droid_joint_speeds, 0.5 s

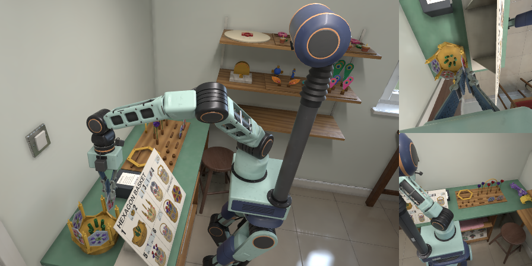R joints -57 44 -53 88 44 69 79, 526 244 258, -2 13 -99, -100 -9 0, 4. Torso joints 382. Base. Camera 144 843 970, 10 -83 -55, -99 -16 6

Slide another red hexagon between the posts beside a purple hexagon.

[0.00, 0.04, 0.04, 0.00, 0.03, -0.05, 0.01, 1.00, 0.000, 0.000, 0.000, 0.000]
